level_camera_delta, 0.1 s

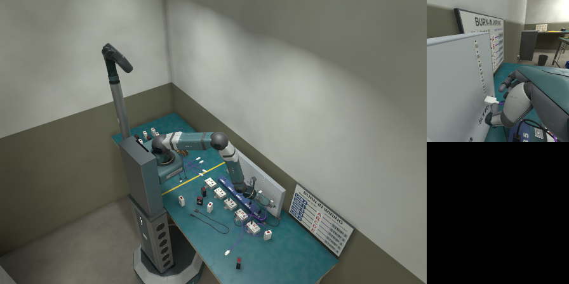R 371 1489 1183, 58 72 38, 59 -5 -81, 18, tips 17 24 107, 17 70 108, 6 43 74. Base. Camera 1617, 1 65 76, 100 -1 0

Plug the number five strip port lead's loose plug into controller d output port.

R492489494500501500500t500500500i500500500m500500500 B500500500
